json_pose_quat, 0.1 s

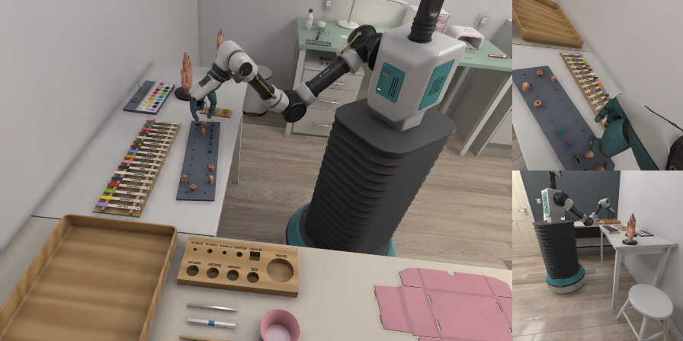R 612 -305 914, 0 0 -100, 99 -11 0, 15, tips 15 26 124, 15 68 126, 6 44 74, -10 40 66, -21 39 60. Base. Camera 996 559 1516, -44 -60 -66, -85 53 8
{"arm": {"position": [0.612, -0.305, 0.914], "rotation": [0.000, -0.745, -0.667, 0.001], "gripper": 0.015, "thumb": [0.015, 0.026, 0.124], "index": [0.015, 0.068, 0.126], "middle": [0.006, 0.044, 0.074], "ring": [-0.010, 0.040, 0.066], "little": [-0.021, 0.039, 0.060]}, "base": [0.000, 0.000, 0.000]}

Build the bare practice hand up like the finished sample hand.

{"arm": {"position": [0.624, -0.257, 0.894], "rotation": [0.001, -0.727, -0.686, 0.001], "thumb": [0.015, 0.025, 0.124], "little": [-0.021, 0.039, 0.059]}}
